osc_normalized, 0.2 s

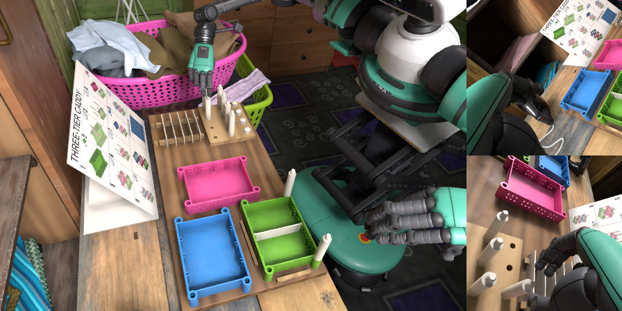R 519 -354 160, 0 1 -100, 51 86 1, 28, tips 14 25 125, 23 69 125, 6 68 125, -10 40 66, -21 39 60. L 519 364 360, 17 -18 -97, -67 70 -25, 96, tips 15 12 123, 21 -106 124, 4 -106 125, -12 -107 122, -28 -104 102. Base. Camera 863 449 752, -34 -61 -72, -89 45 4

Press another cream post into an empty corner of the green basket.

[-0.001, 0.000, -0.135, 0.000, 0.000, 0.000, 0.42, 0.000, 0.000, 0.000, 0.000, 0.000, 0.000, 0.000, 0.000, 0.000, 0.000, 0.000, 0.000, 0.000, 0.000, 0.000, 0.000, 0.000, 0.000, 0.000, 0.000, 0.000, -1.00, 0.000, 0.000, 0.000, 0.000, 0.000, 0.000, 0.000, 0.000, 0.000, 0.000, 0.000, 0.000, 0.000, 0.000, 0.000, 0.000, 0.000, 0.000]
